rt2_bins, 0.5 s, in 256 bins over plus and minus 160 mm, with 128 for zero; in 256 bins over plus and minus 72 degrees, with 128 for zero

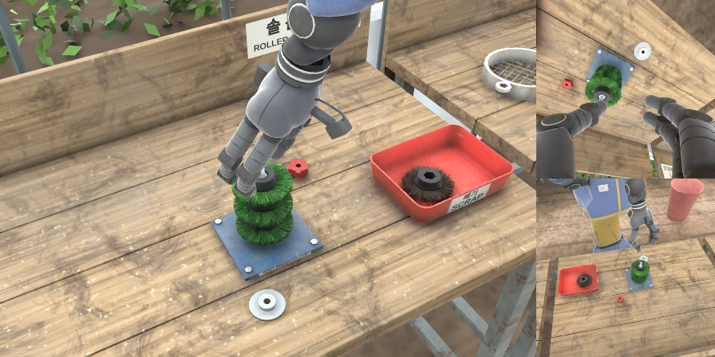R 708 -40 234, 34 9 -94, -18 98 3, 60, tips 0 -42 177, 15 40 178, -15 40 179. Base. Camera 245 347 746, 56 -49 -67, -68 -73 -4

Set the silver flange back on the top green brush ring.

0 90 163 64 131 126 130 154 128 128 128 128 128 128 128 128 128 128 128 128
